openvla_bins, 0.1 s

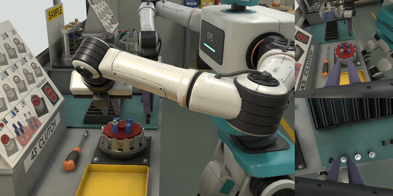R 4 41 1283, 0 93 37, 37 -34 86, 22. L -91 28 881, 4 40 92, 100 2 -5, 20. Base. Camera 549, 0 -93 -37

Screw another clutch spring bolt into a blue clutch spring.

128 128 128 128 128 128 14 128 128 128 128 128 128 40 128 128 128
